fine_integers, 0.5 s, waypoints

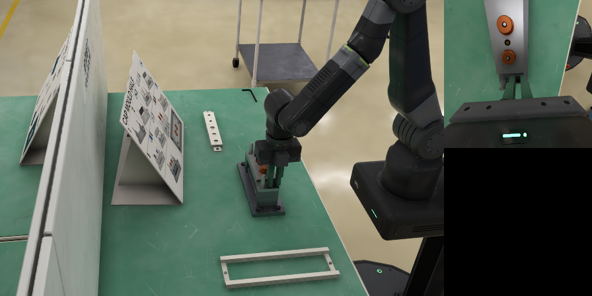R 449 -3 88, -1 0 -100, -100 -4 1, 11. Base. Camera 797 1026 917, -16 -81 -56, -99 17 4
44860,-304,8813,22579,-21742,-7,1068,0,0,0

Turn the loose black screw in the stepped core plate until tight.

44915,-198,8680,15635,-27228,57,0,2,-5,0
